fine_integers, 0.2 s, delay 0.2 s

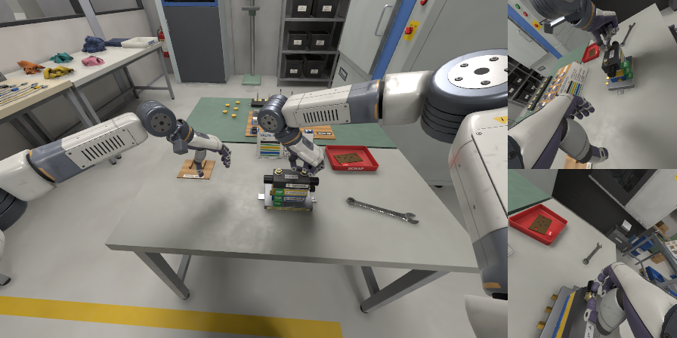R 549 -180 123, 1 -1 -100, -25 -97 1, 5, tips 16 32 106, 18 60 109, 6 45 64, -10 43 58, -23 41 52. L 577 103 129, 0 0 -100, -49 87 0, 71, tips 15 -4 125, 21 -89 126, 4 -89 126, -12 -90 122, -28 -92 108. Base. Head -2 43. Camera 133 -3 533, 73 -3 -68, -4 -100 0
54928,-17963,12302,31092,-4014,124,512,1596,3245,10627,1797,6048,10851,646,4465,6402,-1047,4267,5752,-2260,4125,5225,57666,10269,12892,-7940,30381,-73,7081,1465,-358,12466,2107,-8929,12558,414,-8949,12573,-1232,-8993,12181,-2795,-9221,10819,0,0,0,-429,7494

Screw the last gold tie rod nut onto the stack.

54960,-17983,12168,31405,813,68,1544,1701,2592,10670,1697,6748,10851,646,4463,6986,-1049,4170,6051,-2071,3927,5525,57672,10261,12896,-7943,30382,-76,7112,1467,-342,12464,2104,-8948,12556,417,-8969,12575,-1209,-8999,12177,-2797,-9231,10823,-3,5,0,-434,7495
